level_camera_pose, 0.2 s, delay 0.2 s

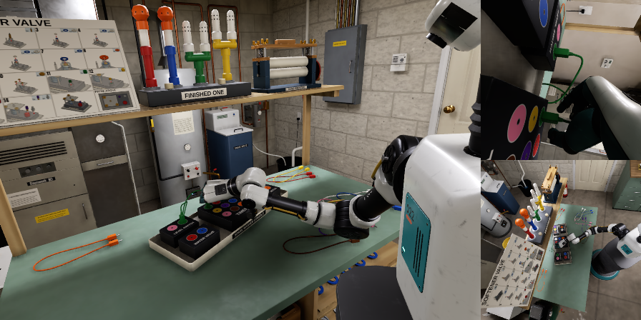R -142 461 902, -37 57 74, -92 -12 -37, 16, tips 15 25 124, 15 68 126, 6 44 72, -10 41 65, -21 39 59. Base. Camera 547, -2 32 95, 100 6 0
R464615475463557574408488463016t500500500i500500500m500500500r500500500l500500500 B500500500

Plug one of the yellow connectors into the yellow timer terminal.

R469609469465557575407489465016m500500502l501500500
